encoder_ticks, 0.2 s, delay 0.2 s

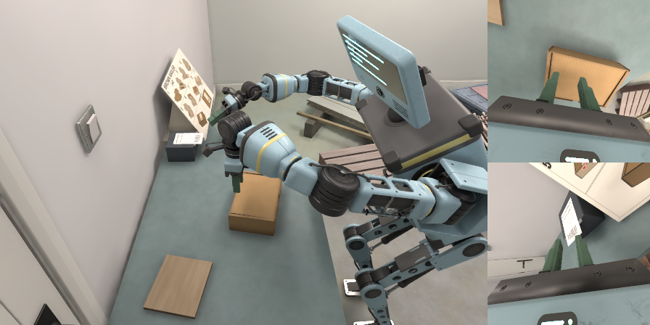R joints 113 56 -76 82 -87 29 52, 745 -311 124, 79 46 -40, -8 -58 -81, 24. L joints 140 14 -93 58 -77 100 -145, 630 107 157, -1 0 -100, -18 -98 0, 36. Torso joints 306. Base. Camera 594 881 864, 2 -78 -63, -100 0 -2
3333,2680,1186,2977,1057,2376,2641,24,3638,2202,991,2709,1177,3181,397,36,306,0,0,2048

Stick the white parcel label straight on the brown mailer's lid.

3233,2656,1290,2919,1270,2365,2472,24,3638,2202,991,2710,1177,3181,397,36,305,0,0,2048
